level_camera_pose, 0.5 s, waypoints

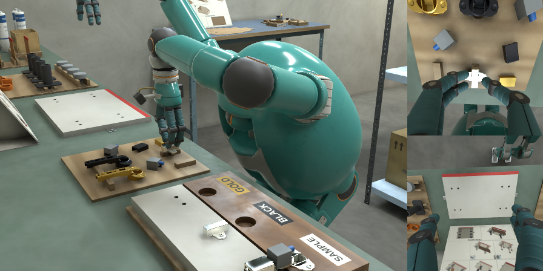R -369 157 1493, 0 100 0, 51 0 -86, 126, tips 0 -75 146, 12 74 147, -12 74 147. L -92 406 1066, 0 100 0, -50 0 87, 22, tips 0 20 145, 12 -19 146, -12 -19 146. Base. Camera 447, -1 35 94, 100 2 0
R408539623500600500551500414126t500500500i500500500m500500500 L477601517500600500450500587022t500500500i500500500m500500500 B500500500

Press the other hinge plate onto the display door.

L477604517500600500450500587022i500501500m500501500
